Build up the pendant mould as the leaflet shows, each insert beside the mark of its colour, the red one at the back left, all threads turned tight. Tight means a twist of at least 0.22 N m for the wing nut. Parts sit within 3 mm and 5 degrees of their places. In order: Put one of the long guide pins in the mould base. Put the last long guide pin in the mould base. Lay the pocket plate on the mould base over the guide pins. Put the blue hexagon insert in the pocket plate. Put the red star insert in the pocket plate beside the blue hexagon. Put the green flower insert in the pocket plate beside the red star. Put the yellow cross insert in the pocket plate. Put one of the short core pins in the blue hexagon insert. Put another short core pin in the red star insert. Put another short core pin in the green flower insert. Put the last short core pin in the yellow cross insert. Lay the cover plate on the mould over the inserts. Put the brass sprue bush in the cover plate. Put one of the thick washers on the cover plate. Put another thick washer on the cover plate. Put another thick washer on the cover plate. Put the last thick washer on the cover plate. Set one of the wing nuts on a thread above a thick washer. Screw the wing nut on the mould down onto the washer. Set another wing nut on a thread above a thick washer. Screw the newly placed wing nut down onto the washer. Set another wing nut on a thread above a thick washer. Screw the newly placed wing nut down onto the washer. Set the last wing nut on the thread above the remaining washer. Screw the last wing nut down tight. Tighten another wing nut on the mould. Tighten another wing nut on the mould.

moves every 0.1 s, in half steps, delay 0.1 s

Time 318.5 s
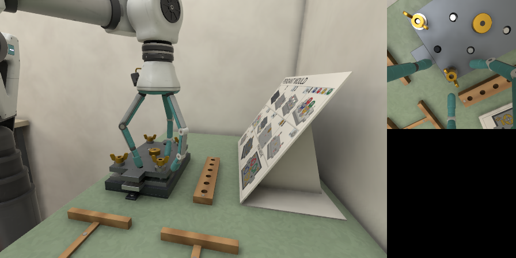C514 R483543348500600500595500531084t500451700i541524700m459524699e408474295

Rt500484500i515509500m485509500
Rt500484500i515509500m485508500
Rt500484500i515508500m485508500
Rt500484500i515508500m486508500
Rt500484500i514508500m486509500
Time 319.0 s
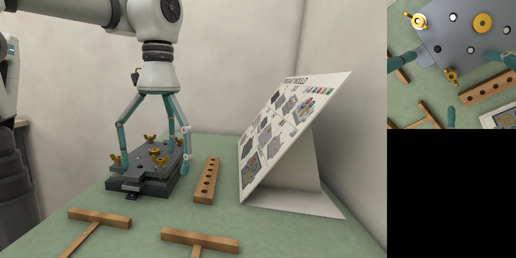C514 R483543348500600500595500531140t500423700i566538700m434538700e408474295

Rt500484499i514509499m486509499
Rt500487499i512507499m488507499
Rt500492500
hold
hold
hold
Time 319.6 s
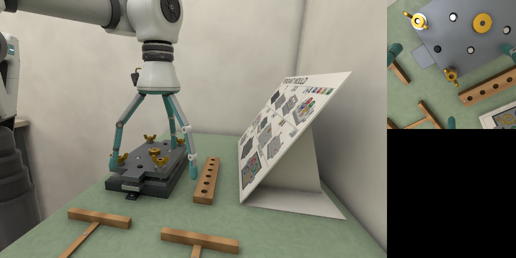C514 R483543348500600500595500531175t500403699i583548699m417548699e408474295

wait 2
R497498501
hold
R499488502
R499470502
R506454509499500497500
R517446515501498494500
R530452523502496492500
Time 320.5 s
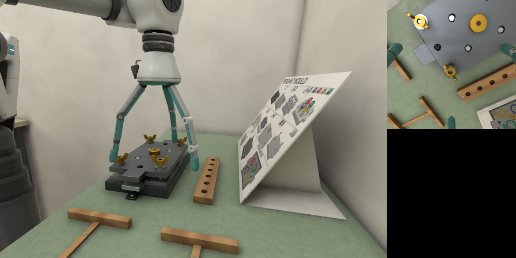C514 R485536349501600500595499531175t500403699i583548699m417548699e409473295

R544466532504494490500
R553482537505492489500
R558492540506492487500
R558496540506492487500
R558498540504492486500
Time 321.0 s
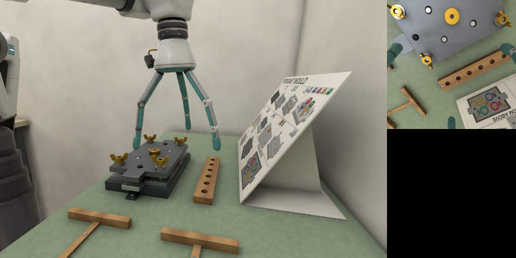C514 R497532356509600504593490536175t500403699i583548699m417548699e415472301

R554504538503492488500
R549508535503494488500
R535508526504496490500
R519504514
hold
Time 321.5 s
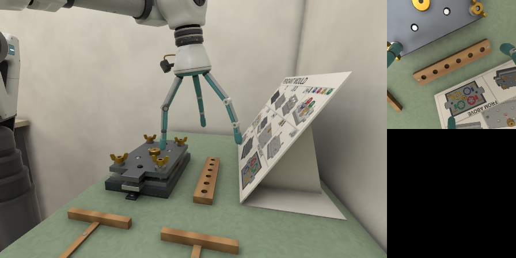C514 R507533363516599507590483539175t500403699i583548699m417548699e420472305

hold
hold
R497522501
R498538499
R501538491500498500500
R503520483
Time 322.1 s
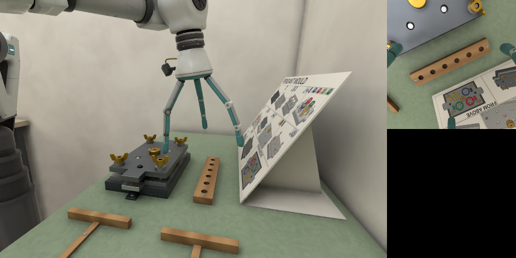C514 R507537363516598507590482539175t500403699i583548699m417548699e420473305

R505506473
R505500468e493496493
R500500462
R493500458
R481502462
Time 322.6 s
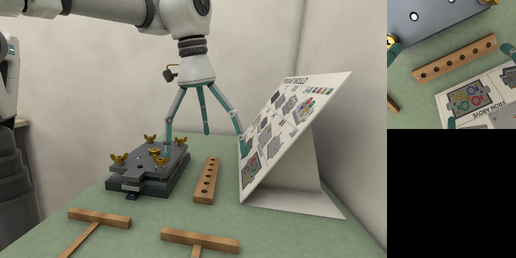C514 R509538357516598507590482540175t500405700i583548699m417548699e418473303

R468502476
R460500497
R457500513t500495498
R463500529
R474500543t500495498
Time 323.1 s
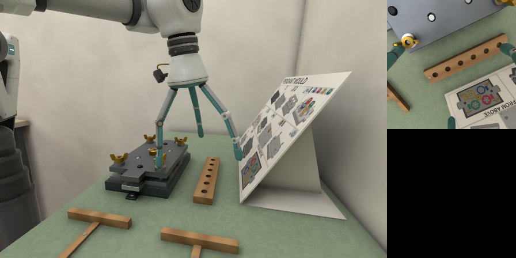C514 R503538354516598507590482540175t500406700i583548699m417548699e413474298

R490500548t500495498
R504500547
R520500536500502500500
R530500520t500502501
R535500500t500504502
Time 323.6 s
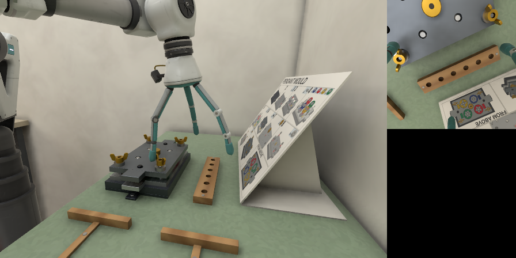C514 R503539362516598507590483540175t500398697i583548699m417548699e417474302

R535500481t500506502
R525500466t500507502
R515500456t500506502
R501500449t500504502
R485502456t500501501
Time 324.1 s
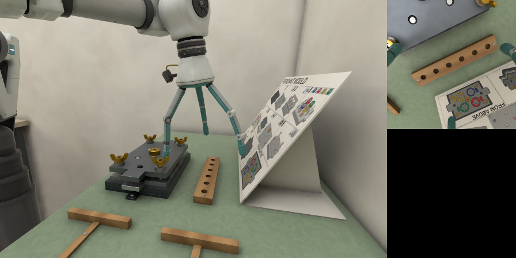C514 R508538358516598507591483539175t500406700i583548699m417548699e418474303

R471502471
R462502489t500496498
R459500510t500494498
R460500527t500493497e489494491
R470500541t500492497
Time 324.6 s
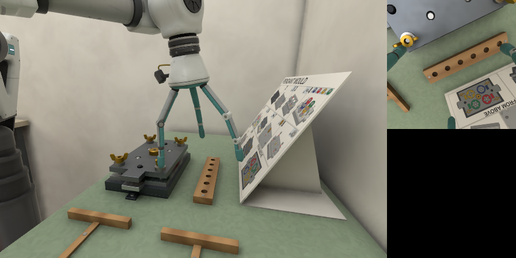C514 R503539353517598507590482540175t500407701i583548699m417548699e413474299

R484500549t500494498
R501500548t500496499
R515500540
R527500521t500502501
R533500504t500504502
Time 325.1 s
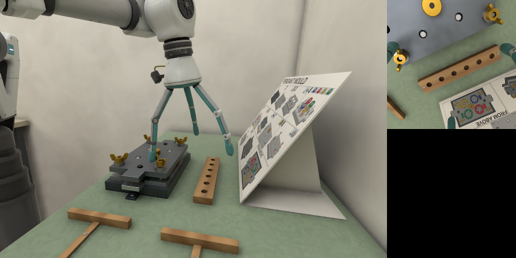C514 R502539361516598507590483540175t500398697i583548699m417548699e417473302

R533500485t500506502
R529500471t500507502
R519500458t500507502
R506500448t500505502
R488502455t500502501
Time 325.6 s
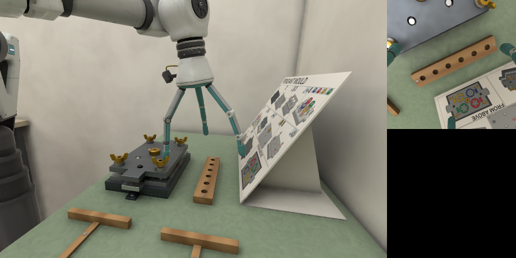C514 R508539358516598507591483539175t500405700i583548699m417548699e418473303

R473502467t500498500
R462502486t500496499
R457500504t500495498
R460502523t500493497
R468502537t500493497
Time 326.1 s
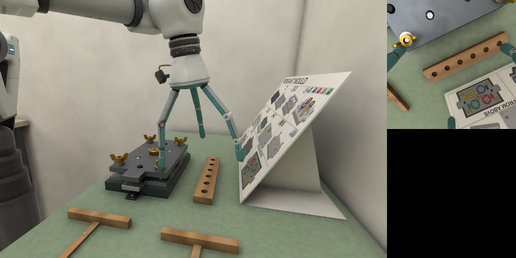C514 R503539353517598507590482540175t500408701i583548699m417548699e413474299

R481500547t500494498
R496500549
R512498542
R526500530
R534500509t500503501e524492522
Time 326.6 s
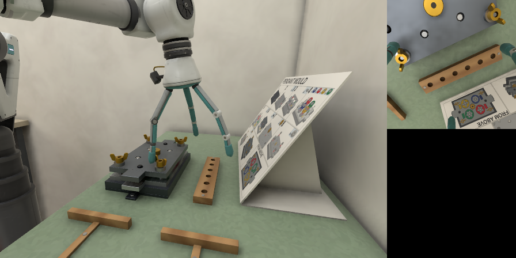C514 R502539361516598507590483540175t500398698i583548699m417548699e417474302

R536500491t500505502
R529500471t500506502
R521500459t500506502
R507502450t500505502
R493502451t500503501
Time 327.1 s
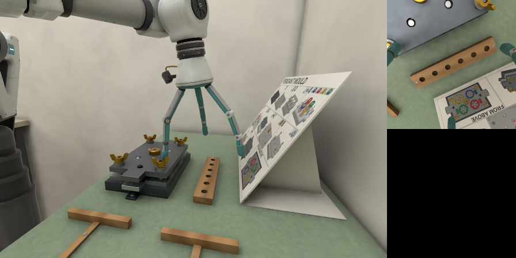C514 R508539359516598507591482539175t500404699i583548699m417548699e418473303

R474502465t500499500
R465500481
R460500501t500495498
R458500519t500494498
R466502536t500493497
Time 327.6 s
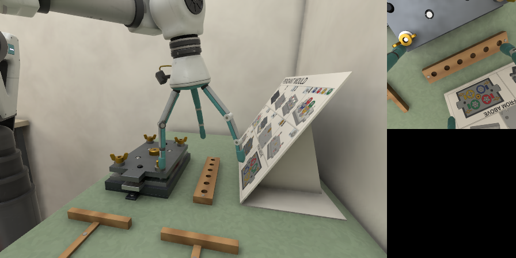C514 R504539353517598507590482540175t500408701i583548699m417548699e413474299

R477500545t500494498
R494500548t500495498
R508500545t500498500
R520500533
R525498520t500504501
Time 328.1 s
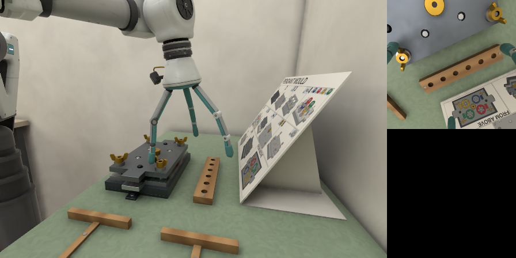C514 R502539361516598507590482540175t500397697i583548699m417548699e417474302

R527498505500506500500t500506502
R531498488501514498500t500508503
R535498458501536498500t500509504
R537498429501556498500t500512504e500496500
R530500408498568499500t500514505
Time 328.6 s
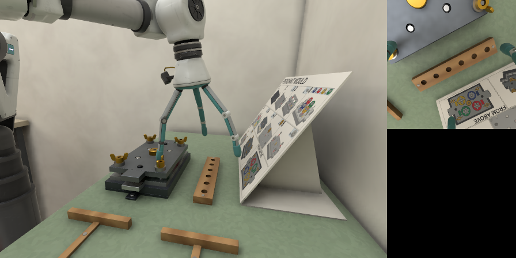C514 R508539359516598505594483528175t500395696i583548699m417548699e419474304

R518500401498568499500t500516505
R502500401498560499500t500516506
R492500401498552499500t500518506
R481500404496546500500t500519506
R475502410495538501500t500520507
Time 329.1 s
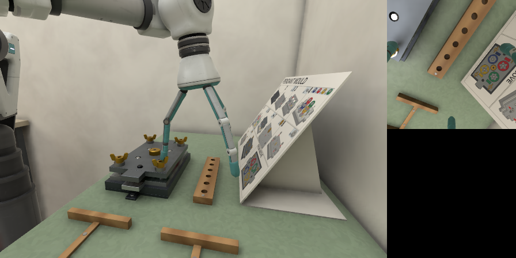C514 R509539345517598499596483477175t500397697i583548699m417548699e415474300

R480502425495522501500t500522507
R486504442t500524508
Rt500526508
Rt500528509
R495506462490480501500
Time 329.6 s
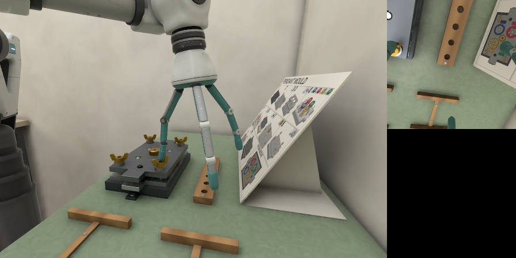C514 R507538338516599496588484456175t500396696i583548699m417548699e412474298

Rt500529509
hold
R496498460t500529509
R496480460
R496464460
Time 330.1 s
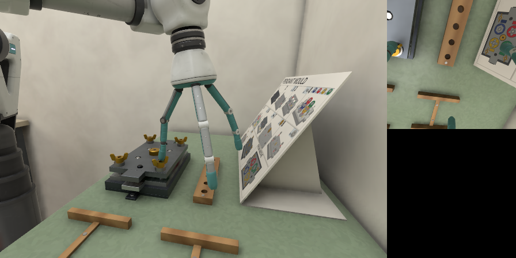C514 R507538338516599496588483456175t500396697i583548699m417548699e412474298

R496448460
R486460501t500495498
R468474530t500482495
R447486545t500483495
R439492547t500490497
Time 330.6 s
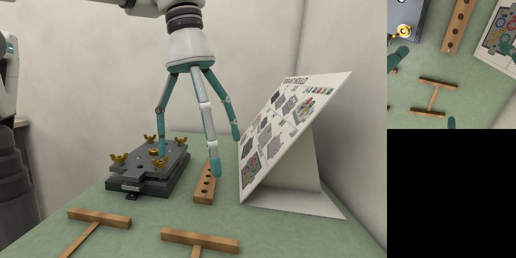C514 R503531335517598494592482464175t500407701i583548699m417548699e410473296

R449498537
R468500522
hold
hold
hold
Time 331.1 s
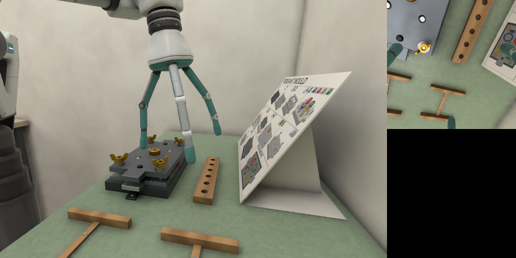C514 R496530340517598493592482465175t500404699i583548699m417548699e408473295

hold
R502488513500488500500
R507478527500474500500
R514478553501446503500
R520488575501424503500e535490526
R522496591500408500500e540490531
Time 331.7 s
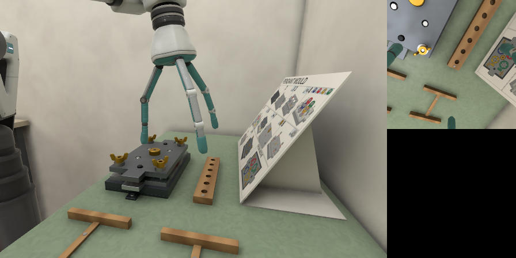C514 R499528348516599498598484490175t500404699i583548699m417548699e412472298

R524504592501406498500e536490529
R516526573501424498500
R512552549501448498500
R505564526501472498500
R501562510
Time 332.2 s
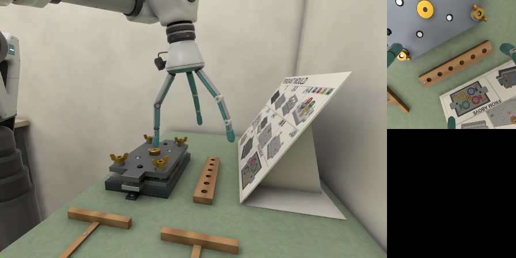C514 R503534362516599507591483538175t500404699i583548699m417548699e417472303

R506540501
R515520495
R523504493499506497500
R527500486498514499500
R531500460500534500500
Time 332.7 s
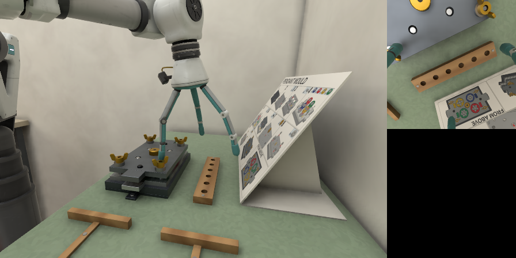C514 R506539361516598506591482537175t500404699i583548699m417548699e419474304

R533500431500556500500
R524500411500568500500
R513498402498568499500t500502501
R498498400498562499500
R485500402497554498500t500506502
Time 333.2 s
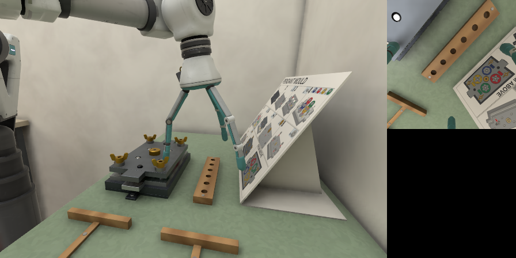C514 R511539348518598500598482491175t500399698i583548699m417548699e417474302

R476500405496546500500t500508502
R469502413495536501500t500508502
R473502429495520504500t500507503
Rt500507503
hold
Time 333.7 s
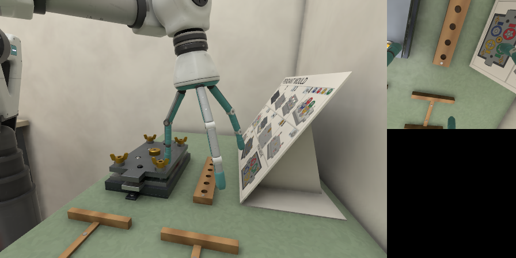C514 R509539338518598495588482457175t500402699i583548699m417548699e413475298

R484504465
Rt500508502
hold
R489502477t500508503e503492502
R498502496t500508503
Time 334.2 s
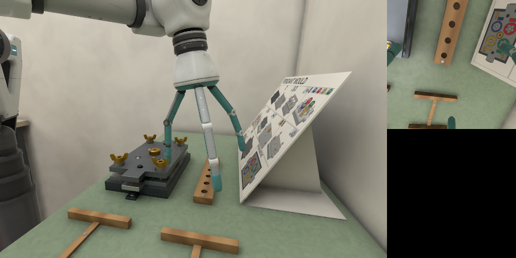C514 R509539338518598495588482455175t500403699i583548699m417548699e412475298

R500502512
R499504525t500508503
R495494527
R492478525
R490456520
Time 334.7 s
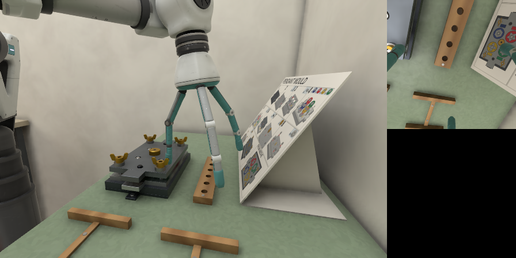C514 R508538341516598494591483462175t500409702i583548699m417548699e415474300

R492440514t500500499
R493444507t500495498
R497464505t500494498
R498484503t500495498
Rt500498499
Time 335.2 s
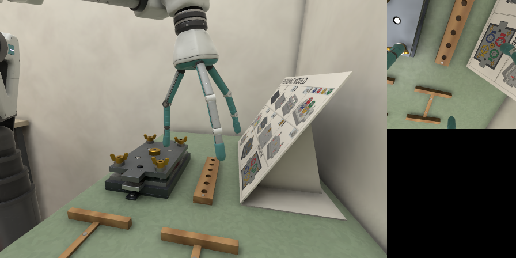C514 R508529343517598494592482464175t500405700i583548699m417548699e416472302

hold
hold
R486488503499486502500
R471478508497470505500
R448478515495442509500
R430488523493418512500
